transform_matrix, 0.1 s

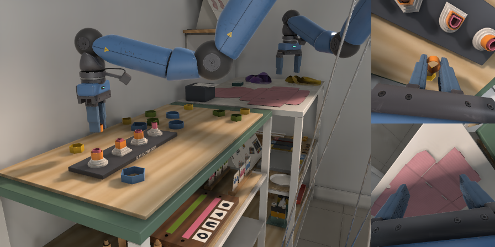R 591 -276 152, 0 0 -100, 0 100 0, 94. L 374 626 87, 0 1 -100, -77 64 0, 24. Base. Camera -491 789 335, 86 -43 -28, -45 -89 -2
right matrix: -1.000 0.000 -0.001 0.591 0.000 1.000 -0.001 -0.276 0.001 -0.001 -1.000 0.152; gripper: 0.094
left matrix: -0.637 -0.771 0.001 0.374 -0.771 0.637 0.006 0.626 -0.005 0.003 -1.000 0.087; gripper: 0.024
base: 0.000 0.000 0.000

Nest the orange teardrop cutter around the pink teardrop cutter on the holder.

right matrix: -1.000 0.000 0.000 0.591 0.000 1.000 0.000 -0.276 0.000 0.000 -1.000 0.152
left matrix: -0.708 -0.706 -0.005 0.387 -0.706 0.708 0.000 0.562 0.004 0.003 -1.000 0.086; gripper: 0.019
